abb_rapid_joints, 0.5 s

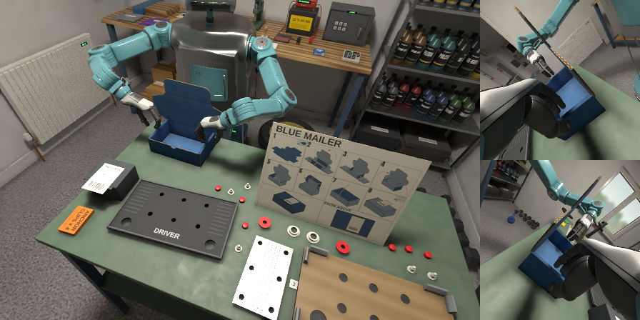R joints 91 41 -72 89 113 -62 -45, 554 -95 910, 2 20 -98, 8 98 20, 31, tips 13 24 123, 22 71 128, 3 70 125. L joints 80 33 -46 74 102 -89 -58, 578 154 911, -1 -15 -99, 5 99 -15, 28, tips 15 -25 124, 21 -69 125, 4 -68 125. Torso joints 190. Base. Camera 1263 419 1540, -70 -14 -70, -26 96 6
T_ROB_R: MoveAbsJ [90.7,40.8,-72.0,89.2,112.7,-62.1,-45.2], vmax, fine, tool0;
T_ROB_R: g_MoveTo 31.1;
T_ROB_R: Set_thumb [13.2,24.2,123.0];
T_ROB_R: Set_index [22.3,71.1,127.6];
T_ROB_R: Set_middle [3.3,69.6,125.3];
T_ROB_L: MoveAbsJ [80.1,32.9,-46.4,74.0,101.5,-88.6,-57.7], vmax, fine, tool0;
T_ROB_L: g_MoveTo 28.4;
T_ROB_L: Set_thumb [15.1,-25.1,124.3];
T_ROB_L: Set_index [21.4,-68.7,125.0];
T_ROB_L: Set_middle [4.2,-68.3,125.3];
Set_torso [190.5];
Set_base [0.0,0.0,0.0];

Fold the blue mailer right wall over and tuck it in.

T_ROB_R: MoveAbsJ [90.8,40.7,-72.1,89.1,112.7,-62.1,-45.1], vmax, fine, tool0;
T_ROB_R: g_MoveTo 29.3;
T_ROB_R: Set_thumb [15.5,24.6,124.4];
T_ROB_R: Set_index [21.7,68.7,126.0];
T_ROB_R: Set_middle [4.5,68.6,125.3];
T_ROB_L: MoveAbsJ [78.3,34.1,-44.4,73.3,104.3,-89.2,-61.2], vmax, fine, tool0;
T_ROB_L: g_MoveTo 28.3;
T_ROB_L: Set_thumb [15.3,-25.5,124.2];
T_ROB_L: Set_index [21.9,-68.6,125.1];
T_ROB_L: Set_middle [4.3,-67.9,125.3];
Set_base [0.0,-0.1,0.0];
